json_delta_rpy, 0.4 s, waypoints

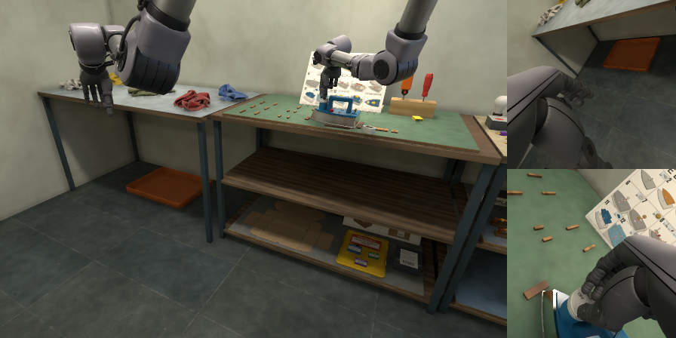R 570 -416 904, 0 1 -100, 85 -52 0, 12, tips 14 32 125, 22 60 125, 5 60 125, -11 40 66, -27 38 59. L 593 424 931, 0 0 -100, -100 0 0, 96, tips 15 12 123, 26 -105 124, 5 -106 125, -16 -106 122, -40 -102 103. Base. Camera -384 433 1141, 80 -42 -43, -47 -88 1

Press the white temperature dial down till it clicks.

{"right": {"position": {"x": -2.2, "y": 0.0, "z": -18.5}, "rotation": {"roll": 0.1, "pitch": 0.2, "yaw": 0.0}, "grip": 0.12, "thumb": {"thumb_x": 0.4, "thumb_y": 0.9, "thumb_z": -0.6}, "index": {"index_x": -0.1, "index_y": 1.8, "index_z": 0.6}, "middle": {"middle_x": 0.0, "middle_y": 0.9, "middle_z": 0.5}, "ring": {"ring_x": -0.2, "ring_y": 0.4, "ring_z": -0.2}, "little": {"little_x": -0.4, "little_y": 0.5, "little_z": -0.7}}, "left": {"position": {"x": -0.5, "y": 0.4, "z": -0.2}}}
